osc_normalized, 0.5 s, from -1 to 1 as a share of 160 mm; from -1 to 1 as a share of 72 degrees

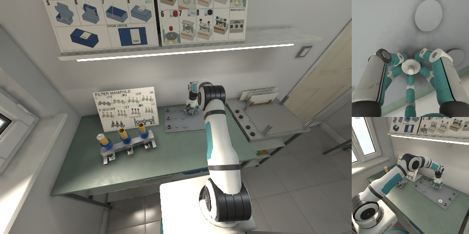R 739 -89 23, 0 -1 -100, 99 -13 0, 37, tips 0 -25 147, 26 -8 146, 16 22 147, -16 22 147, -24 -8 147. Base. Camera 21 173 817, 65 -12 -75, -18 -98 0

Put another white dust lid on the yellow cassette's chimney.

[0.000, 0.000, 0.000, 0.000, 0.000, 0.000, 0.74, 0.000, 0.019, -0.008, -0.028, 0.011, -0.015, -0.026, -0.028, -0.015, 0.018, -0.021, -0.014, 0.030, 0.007, -0.018, 0.000, 0.000, 0.000]
